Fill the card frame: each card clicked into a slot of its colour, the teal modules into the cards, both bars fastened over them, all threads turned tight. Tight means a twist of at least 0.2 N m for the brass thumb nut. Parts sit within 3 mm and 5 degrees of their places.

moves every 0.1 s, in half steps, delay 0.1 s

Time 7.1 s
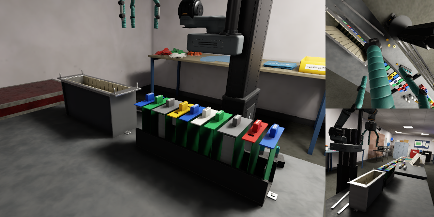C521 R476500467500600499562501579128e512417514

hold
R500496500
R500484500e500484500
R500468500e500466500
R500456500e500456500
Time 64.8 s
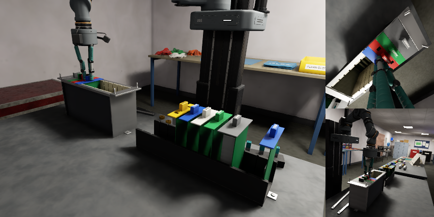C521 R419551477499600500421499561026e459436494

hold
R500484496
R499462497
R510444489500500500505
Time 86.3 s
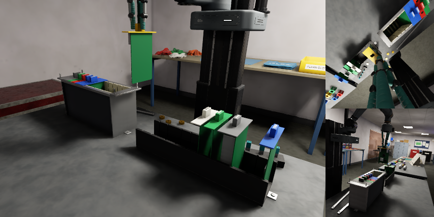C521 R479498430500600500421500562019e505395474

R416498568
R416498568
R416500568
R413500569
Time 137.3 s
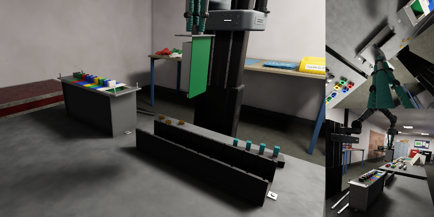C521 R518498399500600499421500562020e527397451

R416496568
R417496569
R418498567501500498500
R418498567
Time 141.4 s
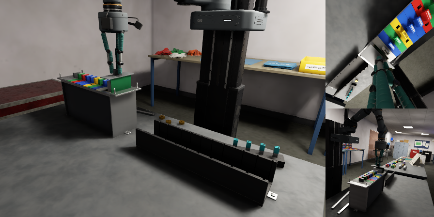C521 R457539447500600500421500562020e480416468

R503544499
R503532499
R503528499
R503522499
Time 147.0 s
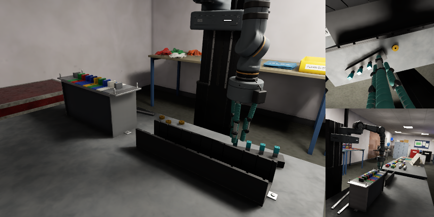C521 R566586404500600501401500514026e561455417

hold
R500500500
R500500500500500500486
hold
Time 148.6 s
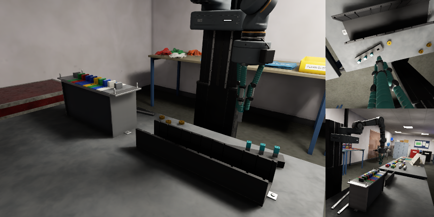C521 R566553404501600499401501514014e559427424

R475400510
R447426523502502501500
R420454536502506501500
R405480545
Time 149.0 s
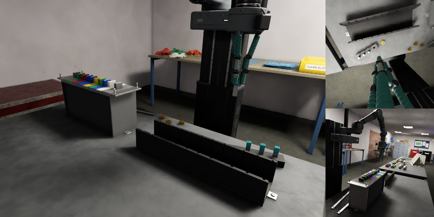C521 R557534408500600499401500515014e552410434

R399494546503506499500
R399500546502506501500
R399500546500506500500
R401500547500506500500
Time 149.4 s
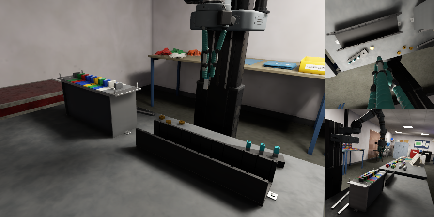C521 R532533419501600500402501520014e532405443

R400500549502506501500
R399500546
R400500545500504500500
R402500545499506502500
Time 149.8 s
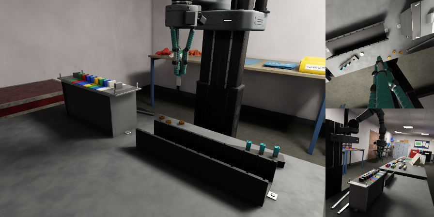C521 R510533429501600500403501523014e515405451

R401500547501506503500
R401500547502506501500
R399500546500506500500
R399502546499506502500
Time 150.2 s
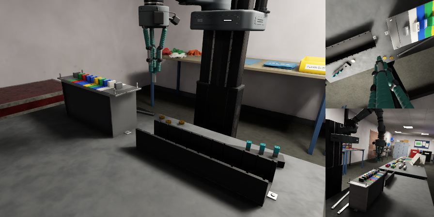C521 R491533437501600500404501527014e503405458

R399502546
R400500545502504501500
R400500545502506501500
R400500545499506502500
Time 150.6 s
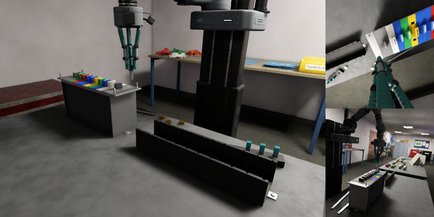C521 R468533447501600500405501531014e489408468

R399500546499506502500
R400500549499506502500
R401502547501506503500
R400502545501504503500
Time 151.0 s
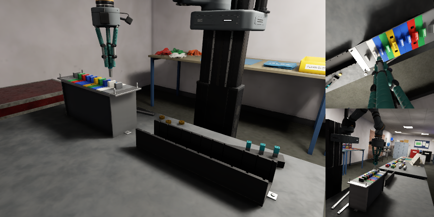C521 R446533458501600500406501535014e477413478

R398500544501504503500
R397500546499506502500
R399502546499506502500
R408504542499506502500
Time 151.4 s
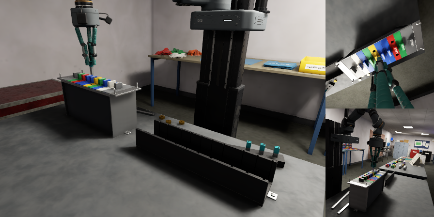C521 R421533469501600500408501539014e464425488

R421508535501504503500
R445518522
R471526508
R488520501
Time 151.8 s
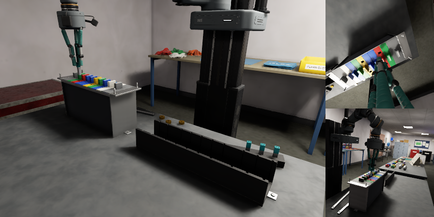C521 R409536474501600500409501541014e458435491

R496510500
R500506500
hold
hold
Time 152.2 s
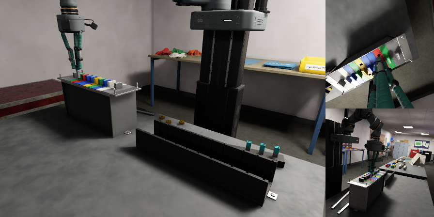C521 R409539474500600500409500540014e458438491

hold
hold
R498510499
R496520500
R496522500497498501500
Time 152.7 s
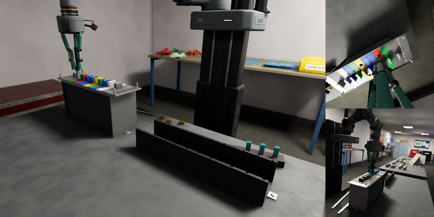C521 R408541474500600501409500540014e457440491

R497518501
R499514502
R500512500
R501508498
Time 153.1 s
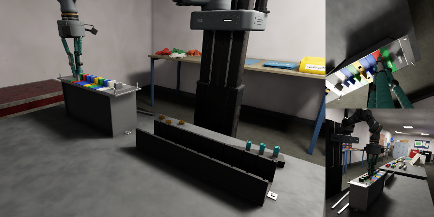C521 R408544474500600499408500540014e457442492

hold
hold
hold
R500512500
R500524500500500500490
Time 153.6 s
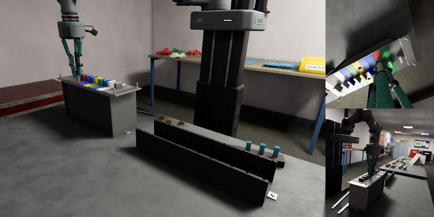C521 R408545474500600499408500540014e456443491

R500520500
hold
hold
R500506500
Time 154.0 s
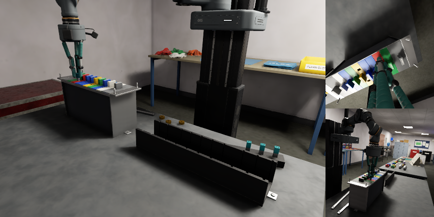C521 R408547474500600499408500540014e456444491

R500512500
R500518500
R500518500
hold
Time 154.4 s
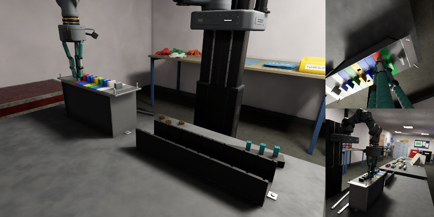C521 R408548474500600499408500540013e456445491

hold
hold
R500514500
R500522500
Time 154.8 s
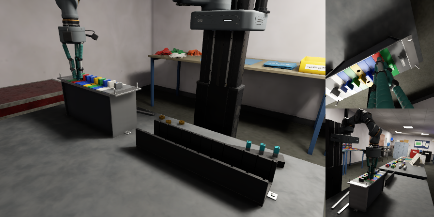C521 R408549474500600499408500540013e456446491

R500526500
R500524500
R500526500
hold
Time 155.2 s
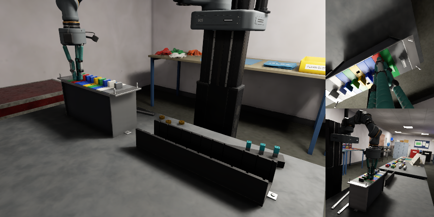C521 R408551474499600499408500540014e456448491

hold
R500512500501500498500
R500500500
R500498500
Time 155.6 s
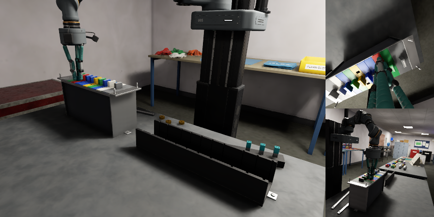C521 R408551474500600499408500540014e456447491

hold
hold
hold
R500498500500500500510
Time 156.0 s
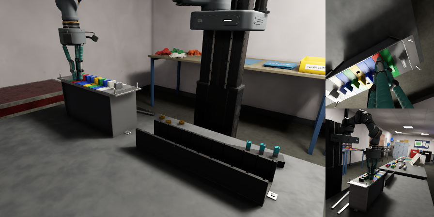C521 R408551474500600500408500540014e456447491

R500498500500500500507
hold
hold
R500496500
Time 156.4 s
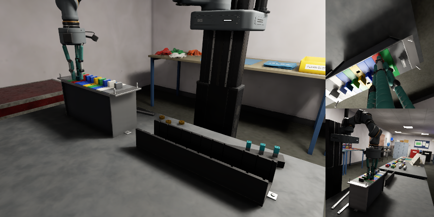C521 R408550474500600499408500540021e456447491

R500474500
R506454496500500500514
R537456485500502500500
R571470468
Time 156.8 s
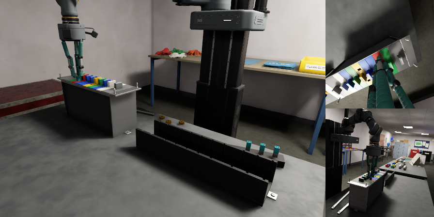C521 R408545474500600499408500540021e457442491

R590484457501504498500
R598494455501504498500e538444468
R601500454501504498500e542454465
R602500456501504498500e542462460
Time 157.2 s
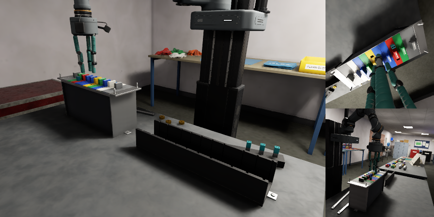C521 R429541464499600500409499542035e467424483

R600500455
R600500455501504498500
R601500454
R598500455499504497500
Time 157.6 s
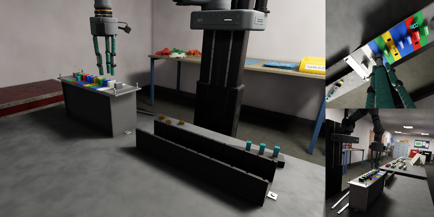C521 R448541456499600500411499545035e474418476

R598500455499504497500
R600500455501504498500
R600500455501504498500
R598500455
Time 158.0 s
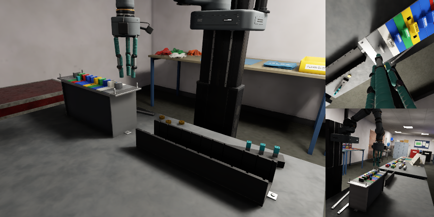C521 R470541446499600500412500547035e486413465

R598500455501504498500
R598500455
R598498455500504500500
R598498455
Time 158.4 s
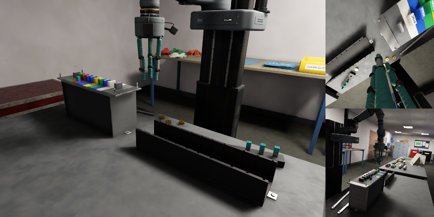C521 R492541436500600500413500550035e500411453

R598500455501504498500
R598502455501504498500
R598500455498504499500
R598500455498504499500
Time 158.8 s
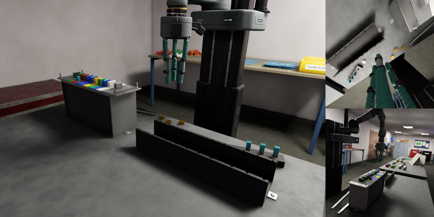C521 R514541427500600500415500552035e518411442

R598500455
R599500453500504500500
R599500453
R598500455501504498500
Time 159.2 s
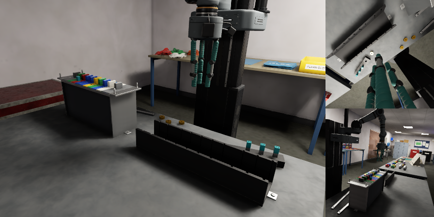C521 R539541416499600500417500555035e540411434

R598500455
R596502454498504499500
R596508454498504499500
R593520456498504499500
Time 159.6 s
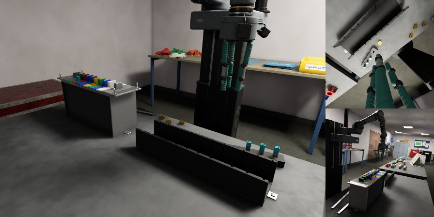C521 R561541406500600500418500558035e557414429

R572550466
R547580476
R521600488
R506604496
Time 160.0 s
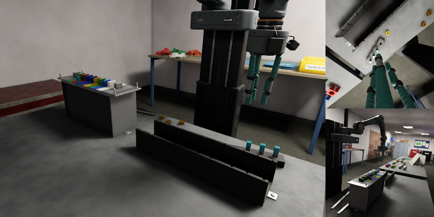C521 R574551400500600500419499559035e566424423

R498594499498500499500
R497580501
R497558501
R497536501
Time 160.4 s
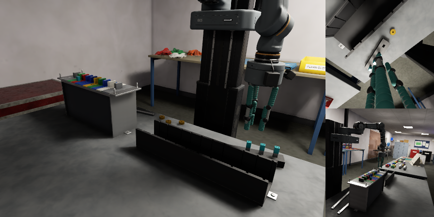C521 R575572399500600501419499559035e569443417

R498518499
R500508500
hold
hold
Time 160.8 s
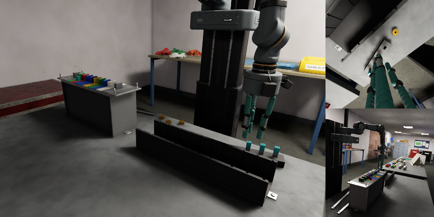C521 R575577399500600500419500559035e569448416

hold
R501514503500500500491
R501528503500498500500
R501532503
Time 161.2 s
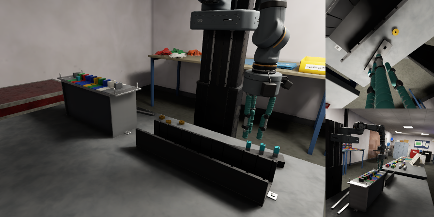C521 R575578399500600500419500559035e569449416

R502528501
R502526501
R500524500
R498516499
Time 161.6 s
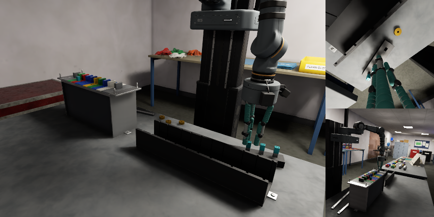C521 R575585400500600500419500558026e570455415

hold
R500500500
R499498502500500500486
hold
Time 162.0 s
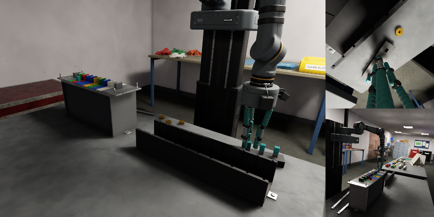C521 R575587400500600500419500558026e570457415

R500500500
hold
R500498500
R500480500
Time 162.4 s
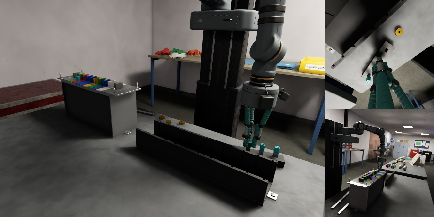C521 R575587400500600500419500558015e570457415

R501460498500500500496
R501440498
R500424500
R500408500
